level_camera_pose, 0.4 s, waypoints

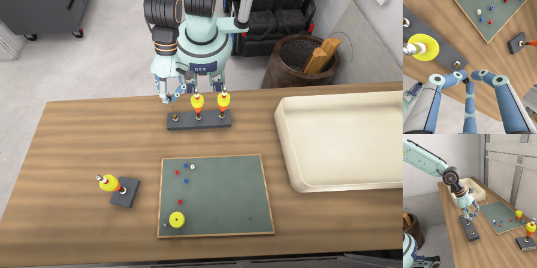R -124 516 402, -10 94 -33, -94 -19 -27, 13, tips 0 -14 146, 10 6 145, -14 9 146. Base. Camera 689, -3 89 46, 100 4 0
R469629351490594467406481473013t500500500i500500500m500500500 B500500500

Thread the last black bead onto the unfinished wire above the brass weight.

R468626345490594467406481473012t500499500m501500500
